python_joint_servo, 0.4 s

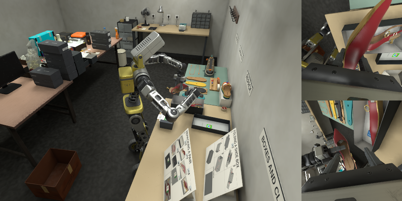R joints 49 54 -50 102 -67 65 39, 441 -123 230, 2 82 -57, -12 -56 -82, 75. L joints 82 25 -83 93 -83 87 111, 416 29 201, -18 -19 -96, 68 -73 2, 41. Torso joints 470. Base. Camera -133 -1363 1141, 16 79 -59, 98 -21 -1
right.servo_j([0.850, 0.944, -0.867, 1.779, -1.165, 1.132, 0.674])
right.gripper.move(0.075)
left.servo_j([1.431, 0.432, -1.457, 1.630, -1.456, 1.516, 1.930])
left.gripper.move(0.041)
torso.move(0.470)
base.move(0.000, 0.000, 0.000)

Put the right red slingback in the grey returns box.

right.servo_j([1.096, 0.863, -1.049, 1.696, -1.627, 1.256, 0.937])
left.servo_j([1.451, 0.179, -1.518, 1.261, -1.485, 1.631, 1.380])
left.gripper.move(0.001)
